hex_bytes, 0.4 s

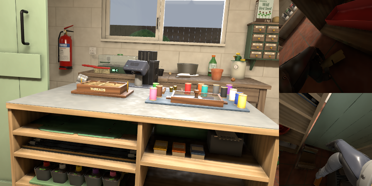R -443 436 1553, 0 100 0, -45 0 -89, 96, tips 15 -12 123, 21 106 124, 4 106 125, -13 107 122, -28 104 102. L 338 1081 1367, 0 100 0, -86 0 51, 18, tips 17 -24 107, 17 -68 108, 6 -45 64, -10 -42 58, -21 -41 52. Base. Camera 1115, 1 18 98, 100 -5 0

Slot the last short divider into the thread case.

80080080080080080000080080080080080080080080080080080080080080080081080E7EC800800800FA2800800800800800800800800800800800800800800800800800800
